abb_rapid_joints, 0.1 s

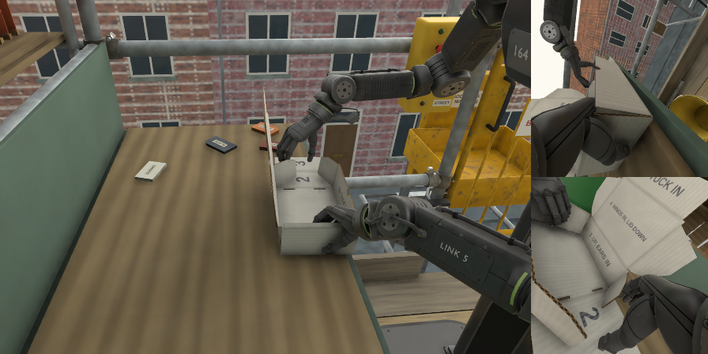R joints -14 35 1 107 49 -49 -22, 428 -295 67, 11 5 -99, 89 43 12, 63, tips 12 2 105, 17 78 105, 3 77 105, -10 78 102, -23 79 90. L joints 32 31 -79 100 16 -30 -16, 421 -23 38, 53 -6 -85, -2 100 -8, 14, tips 8 -23 104, 17 -49 105, 4 -50 105, -11 -51 102, -24 -49 92. Torso joints 841. Base. Camera 605 507 559, -10 -83 -56, -99 11 1
T_ROB_R: MoveAbsJ [-14.1,35.0,0.9,107.4,49.2,-49.0,-22.1], vmax, fine, tool0;
T_ROB_R: g_MoveTo 62.7;
T_ROB_R: Set_thumb [12.3,2.0,104.7];
T_ROB_R: Set_index [17.1,77.8,104.9];
T_ROB_R: Set_middle [3.3,76.7,105.4];
T_ROB_R: Set_ring [-10.3,78.0,102.3];
T_ROB_R: Set_little [-23.0,78.7,90.3];
T_ROB_L: MoveAbsJ [31.7,30.6,-79.0,99.5,16.5,-30.0,-15.6], vmax, fine, tool0;
T_ROB_L: g_MoveTo 13.7;
T_ROB_L: Set_thumb [7.9,-23.2,103.8];
T_ROB_L: Set_index [17.1,-48.6,105.4];
T_ROB_L: Set_middle [3.8,-50.3,104.8];
T_ROB_L: Set_ring [-11.0,-50.8,101.7];
T_ROB_L: Set_little [-24.0,-48.6,92.2];
Set_torso [841.0];
Set_base [0.0,0.0,0.0];

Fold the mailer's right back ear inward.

T_ROB_R: MoveAbsJ [-15.3,30.8,-1.4,110.9,42.0,-49.9,-18.5], vmax, fine, tool0;
T_ROB_R: g_MoveTo 62.9;
T_ROB_R: Set_thumb [12.5,1.6,104.7];
T_ROB_R: Set_index [17.6,77.6,105.5];
T_ROB_R: Set_middle [3.3,76.4,105.4];
T_ROB_R: Set_ring [-10.3,78.3,102.3];
T_ROB_R: Set_little [-23.0,78.7,90.5];
T_ROB_L: MoveAbsJ [31.0,30.3,-78.9,98.3,15.6,-28.8,-15.6], vmax, fine, tool0;
T_ROB_L: g_MoveTo 0.0;
T_ROB_L: Set_thumb [13.3,-33.6,101.6];
T_ROB_L: Set_index [17.0,-43.3,103.7];
T_ROB_L: Set_middle [3.8,-49.2,104.4];
T_ROB_L: Set_ring [-10.3,-49.6,101.4];
T_ROB_L: Set_little [-22.9,-46.6,91.3];
Set_base [0.0,0.1,0.0];
